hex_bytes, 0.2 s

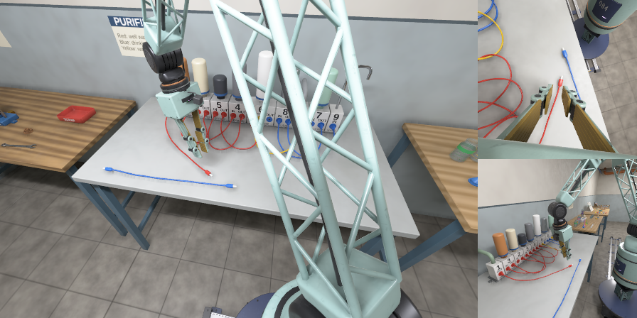R -148 537 595, 20 97 -13, -57 1 -82, 27. Base. Head -24 45. Camera 651, 0 70 71, 100 0 0

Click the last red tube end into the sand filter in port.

88684991D7C48048EFD8B800800800800800
